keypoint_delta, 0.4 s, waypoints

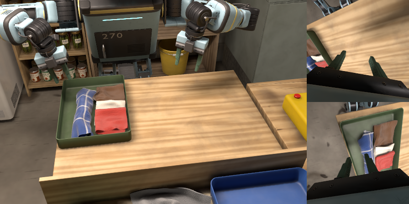R -361 699 1039, 23 97 3, 96 -23 14, 40. L 122 668 1076, -14 99 -1, 91 13 -38, 70. Base. Camera 832, -1 62 78, 100 1 0

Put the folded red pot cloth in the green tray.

done
